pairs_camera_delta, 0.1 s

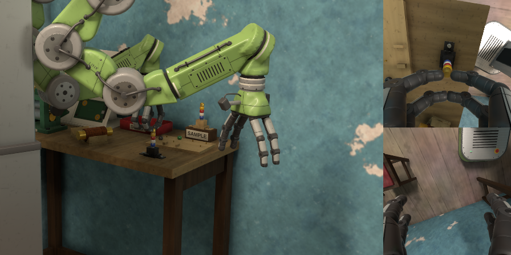R 132 57 1490, -3 97 24, -60 -21 77, 126, tips 18 -74 147, 18 74 147, -18 74 147, -18 -74 147. L -136 10 1981, -4 97 24, -44 20 -87, 8, tips 18 12 131, 18 -13 131, -18 -6 131, -18 7 131. Base. Camera 1395, 3 -97 -24

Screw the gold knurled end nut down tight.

R: position x=+0 y=+0 z=+0 | L: position x=+1 y=+0 z=+1 rotation rx=-0.1 ry=+3.4 rz=+0.9 grip=-8 thumb thumb_x=+0 thumb_y=-4 thumb_z=-2 index index_x=+0 index_y=+6 index_z=-3 middle middle_x=+0 middle_y=+7 middle_z=-3 ring ring_x=+0 ring_y=-7 ring_z=-3 | base forward=+0 left=+0 turn_left=+0.0
